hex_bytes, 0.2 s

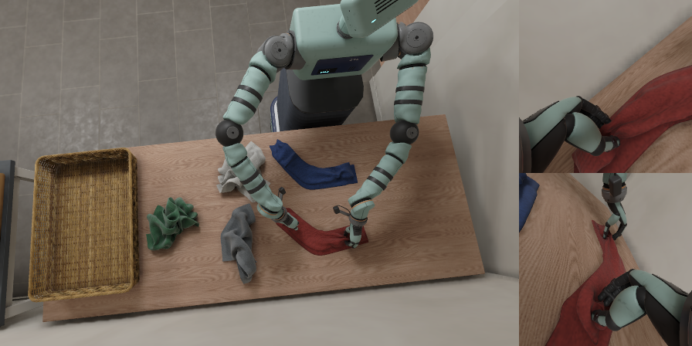R 107 1170 32, 0 100 0, 78 0 -62, 16, tips 13 24 104, 18 53 105, 4 54 105. L 336 1168 -35, -11 98 -18, -17 16 97, 17, tips 13 -25 105, 18 -54 105, 4 -55 105. Base. Camera 1186, -1 98 20, 100 1 0

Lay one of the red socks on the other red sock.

8017DA8047FF80280E9A88057C57FC8008158027FD83F8037FD8097FF800800800ADF8058117FD8027EC7FD8027E47FC800800800
